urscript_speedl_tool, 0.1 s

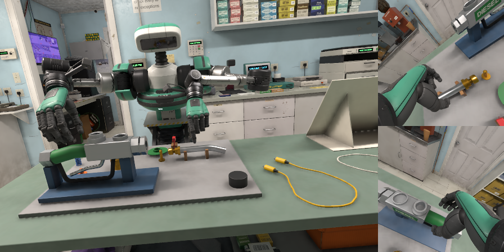R -334 145 573, 26 97 1, 2 0 -100, 56, tips 15 12 124, 21 82 126, 4 83 125, -12 83 122, -27 85 109. L -3 234 730, -2 100 -1, -4 1 100, 32, tips 15 -14 124, 15 -79 125, 6 -43 74, -10 -40 66, -21 -39 60. Base. Camera 329, -2 26 97, 100 9 0

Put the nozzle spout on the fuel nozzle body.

speedl(in_tool([0.016, 0.012, 0.073, 0.00, 0.00, 0.00]), a=5) # right
rq_move(125) # right
set_thumb([-0.001, 0.056, -0.001]) # right
set_index([0.000, -0.052, 0.000]) # right
set_middle([0.000, -0.052, 0.000]) # right
set_ring([0.000, -0.055, 0.000]) # right
set_little([0.000, -0.060, 0.000]) # right
speedl(in_tool([0.006, 0.004, 0.077, 0.06, -0.06, 0.09]), a=5) # left
rq_move(187) # left
set_thumb([0.002, -0.059, 0.000]) # left
set_index([-0.001, 0.043, -0.005]) # left
set_middle([0.000, 0.000, 0.000]) # left
set_ring([0.000, 0.000, 0.000]) # left
set_little([0.000, 0.000, 0.000]) # left
set_base([0.000, 0.000, 0.00])
